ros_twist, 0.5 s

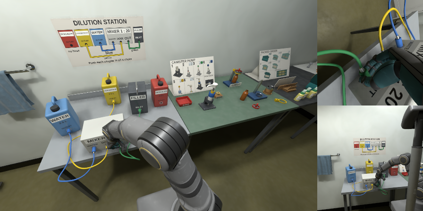R 442 240 49, 38 -44 -81, 6 89 -45, 12, tips 15 26 105, 20 50 105, 5 50 104. Base. Camera 20 136 658, 73 -21 -65, -27 -96 0

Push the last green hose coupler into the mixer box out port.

twist: {linear: {x: 0.002, y: -0.005, z: 0.001}, angular: {x: 0.62, y: 0.04, z: 0.10}}
gripper: {position: 0.000}
thumb: {thumb_x: -0.003, thumb_y: 0.000, thumb_z: 0.000}
index: {index_x: 0.000, index_y: 0.000, index_z: 0.000}
middle: {middle_x: 0.000, middle_y: 0.000, middle_z: 0.000}
cmd_vel: {linear: {x: 0.000, y: 0.000}, angular: {z: 0.000}}
